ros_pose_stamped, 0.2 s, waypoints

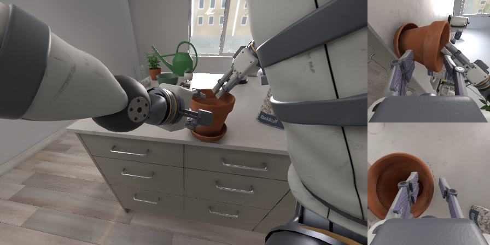R 355 -428 1066, 57 1 -82, 0 -100 -2, 46. L 319 -269 1052, 31 -85 -43, 16 -40 90, 65. Camera 91 -53 1216, 67 -49 -56, -59 -80 0
right_pose: {position: {x: 0.3553, y: -0.4281, z: 1.0660}, orientation: {x: -0.955, y: 0.001, z: -0.296, w: 0.008}}
right_gripper: {position: 0.0456}
left_pose: {position: {x: 0.3191, y: -0.2689, z: 1.0518}, orientation: {x: 0.831, y: 0.152, z: 0.091, w: 0.527}}
left_gripper: {position: 0.0654}

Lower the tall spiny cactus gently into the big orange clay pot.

right_pose: {position: {x: 0.3755, y: -0.4193, z: 1.0910}, orientation: {x: -0.950, y: -0.014, z: -0.310, w: 0.018}}
right_gripper: {position: 0.0511}
left_pose: {position: {x: 0.3141, y: -0.2303, z: 1.0618}, orientation: {x: 0.831, y: 0.152, z: 0.090, w: 0.527}}
